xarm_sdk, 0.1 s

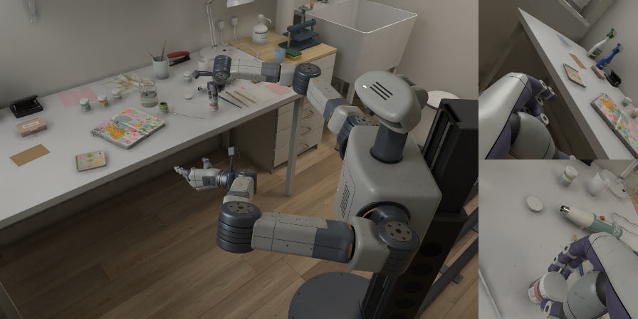R 579 -654 66, 0 0 -100, 35 -94 0, 30, tips 15 21 124, 24 67 126, 6 66 125, -10 41 58, -22 41 53. L 599 -194 75, 51 -83 -23, -85 -53 0, 59, tips 15 4 125, 15 -97 125, 6 -44 75, -10 -40 66, -22 -39 60. Base. Camera 372 809 886, 5 -79 -61, -100 -7 1
right.set_servo_cartesian([578.5, -654.5, 65.7, 179.9, 0.0, 20.2])
right.set_gripper_position(268)
right.move_thumb(14.9, 21.3, 124.1)
right.move_index(24.1, 66.9, 125.6)
right.move_middle(5.7, 66.2, 125.0)
right.move_ring(-9.7, 40.9, 57.8)
right.move_little(-21.6, 40.7, 52.7)
left.set_servo_cartesian([599.0, -194.0, 75.1, -179.7, -76.9, -58.4])
left.set_gripper_position(522)
left.move_thumb(15.3, 3.6, 124.7)
left.move_index(15.3, -96.8, 125.5)
left.move_middle(6.3, -43.8, 74.6)
left.move_ring(-9.8, -40.2, 66.3)
left.move_little(-21.6, -39.4, 59.9)
base.move(0.0, 0.0, 0.0)

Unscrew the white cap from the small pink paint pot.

right.set_servo_cartesian([581.6, -611.9, 94.0, 179.9, 0.0, 25.3])
right.set_gripper_position(134)
right.move_thumb(16.6, 37.6, 120.4)
right.move_index(23.0, 57.6, 122.7)
right.move_middle(6.3, 59.3, 122.0)
right.move_ring(-9.8, 41.5, 56.7)
right.move_little(-21.4, 41.2, 51.7)
left.set_servo_cartesian([598.2, -193.7, 76.1, -179.4, -77.0, -58.7])
left.set_gripper_position(385)
left.move_thumb(15.3, -7.3, 124.6)
left.move_index(15.3, -84.7, 125.4)
left.move_middle(6.3, -43.8, 74.5)
left.move_ring(-10.5, -39.7, 66.8)
left.move_little(-21.4, -39.5, 59.9)
